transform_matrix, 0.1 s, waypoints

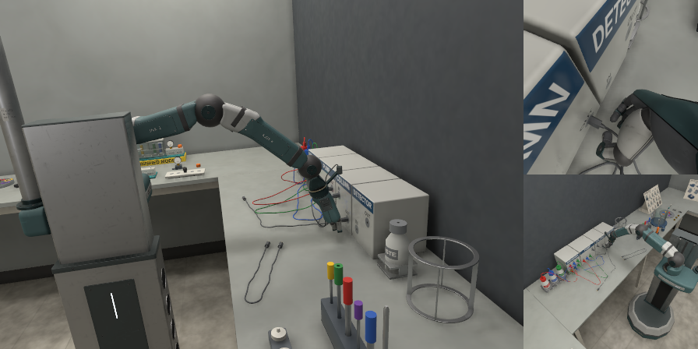R 19 -715 41, 56 -40 -73, -79 1 -61, 11, tips 17 28 106, 17 66 108, 6 44 74. Base. Camera -1070 -321 588, 95 -13 -30, -16 -98 -8
matrix: -0.252 -0.791 0.557 0.019 -0.917 0.012 -0.399 -0.715 0.309 -0.611 -0.728 0.041; gripper: 0.011; thumb: 0.017 0.028 0.106; index: 0.017 0.066 0.108; middle: 0.006 0.044 0.074
base: 0.000 0.000 0.000

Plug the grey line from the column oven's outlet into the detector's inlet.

matrix: -0.253 -0.790 0.558 0.012 -0.917 0.013 -0.398 -0.670 0.308 -0.613 -0.728 0.072; gripper: 0.012; middle: 0.006 0.044 0.075
base: -0.001 0.000 0.001
